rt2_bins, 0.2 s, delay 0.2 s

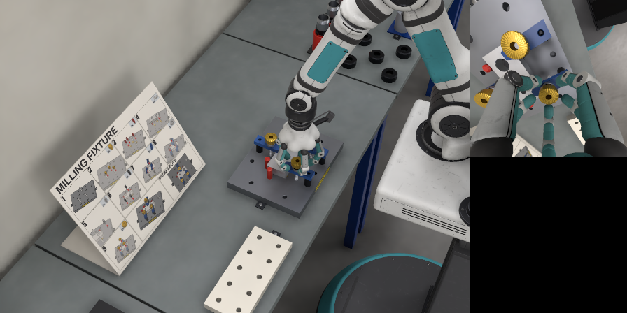R 410 63 103, 0 0 -100, -6 100 0, 48, tips 0 -32 146, 31 -10 147, 19 26 147, -19 26 147, -31 -10 147. Base. Camera 18 1176 1497, 30 -58 -76, -90 -44 -2

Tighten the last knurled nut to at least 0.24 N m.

0 128 128 128 128 127 210 192 128 133 128 124 129 128 125 125 128 131 124 128 133 130 128 128 128 128
